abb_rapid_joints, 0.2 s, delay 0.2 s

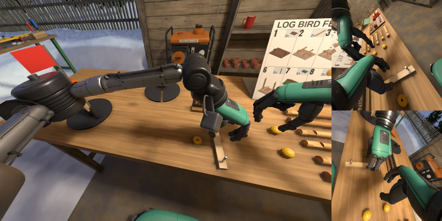R joints 47 68 -11 126 94 -83 -10, 452 -218 97, -1 0 -100, 57 82 -1, 38, tips 15 20 125, 24 74 125, 6 73 125, -10 40 66, -21 39 60. L joints 101 27 -81 112 88 -61 0, 418 -101 54, 0 0 -100, -8 100 0, 39, tips 15 -20 124, 24 -74 125, 6 -74 125, -10 -40 66, -21 -39 60. Torso joints 124. Base. Head 11 30. Camera 216 18 355, 67 17 -72, 19 -98 -6
T_ROB_R: MoveAbsJ [47.2,67.6,-10.6,126.4,93.6,-82.6,-10.4], vmax, fine, tool0;
T_ROB_R: g_MoveTo 38.3;
T_ROB_R: Set_thumb [14.8,20.2,124.6];
T_ROB_R: Set_index [23.7,73.7,125.3];
T_ROB_R: Set_middle [6.5,73.2,125.3];
T_ROB_R: Set_ring [-9.8,40.0,65.9];
T_ROB_R: Set_little [-21.5,38.8,59.8];
T_ROB_L: MoveAbsJ [101.2,26.7,-80.5,112.4,87.8,-61.1,-0.2], vmax, fine, tool0;
T_ROB_L: g_MoveTo 39.5;
T_ROB_L: Set_thumb [15.1,-19.6,124.2];
T_ROB_L: Set_index [23.9,-74.0,125.1];
T_ROB_L: Set_middle [6.0,-74.2,125.1];
T_ROB_L: Set_ring [-10.3,-39.9,65.8];
T_ROB_L: Set_little [-21.2,-38.6,59.7];
Set_torso [123.9];
Set_base [0.0,0.0,0.0];
Set_head [11.4,29.6];

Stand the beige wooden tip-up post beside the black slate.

T_ROB_R: g_MoveTo 38.8;
T_ROB_R: Set_thumb [15.1,19.5,124.4];
T_ROB_R: Set_index [23.7,73.2,125.3];
T_ROB_R: Set_middle [6.5,73.4,125.4];
T_ROB_R: Set_ring [-10.7,40.0,66.0];
T_ROB_R: Set_little [-21.3,38.8,59.8];
T_ROB_L: MoveAbsJ [100.9,26.8,-80.7,112.5,87.6,-60.8,-0.5], vmax, fine, tool0;
T_ROB_L: g_MoveTo 39.4;
T_ROB_L: Set_thumb [15.2,-19.4,124.5];
T_ROB_L: Set_index [23.9,-74.0,125.0];
T_ROB_L: Set_middle [6.8,-74.8,124.8];
T_ROB_L: Set_ring [-10.4,-40.0,65.6];
T_ROB_L: Set_little [-20.8,-38.6,59.7];
Set_base [-0.1,0.1,0.0];
Set_head [11.3,29.6];
